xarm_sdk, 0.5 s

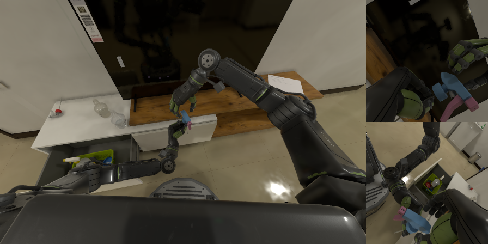R 437 7 718, 1 -6 -100, -41 91 -6, 46, tips 15 16 125, 21 77 125, 4 77 125, -12 77 122, -27 80 109. L 440 -2 632, 61 -76 22, -78 -62 -1, 0, tips 15 -42 123, 20 -49 125, 4 -47 123, -13 -47 122, -28 -52 109. Base. Camera 93 3 1139, 57 2 -82, 4 -100 0
right.set_servo_cartesian([437.4, 7.1, 717.5, -176.8, -1.0, -155.5])
right.set_gripper_position(406)
right.move_thumb(15.2, 16.3, 124.7)
right.move_index(21.4, 76.9, 125.5)
right.move_middle(3.7, 77.4, 125.0)
right.move_ring(-12.2, 77.4, 121.5)
right.move_little(-27.1, 79.7, 109.4)
left.set_servo_cartesian([439.8, -1.9, 631.8, -2.8, -77.3, 131.3])
left.set_gripper_position(0)
left.move_thumb(14.7, -41.8, 122.9)
left.move_index(19.9, -49.2, 124.5)
left.move_middle(4.1, -47.2, 123.5)
left.move_ring(-12.6, -47.1, 121.9)
left.move_little(-28.4, -51.5, 109.2)
base.move(0.0, 0.0, 0.0)

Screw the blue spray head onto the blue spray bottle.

right.set_servo_cartesian([438.1, 5.4, 694.6, -177.1, -0.7, -155.3])
right.move_thumb(15.3, 16.1, 124.7)
right.move_index(21.4, 77.0, 125.5)
right.move_middle(3.7, 77.5, 125.0)
right.move_little(-27.2, 79.9, 109.3)
left.set_servo_cartesian([439.8, -2.0, 631.9, -2.8, -77.3, 131.4])
left.move_thumb(15.9, -56.2, 117.1)
left.move_index(19.6, -38.6, 120.3)
left.move_middle(4.3, -45.1, 122.3)
left.move_little(-27.4, -49.6, 108.2)
base.move(0.0, 0.1, 0.0)
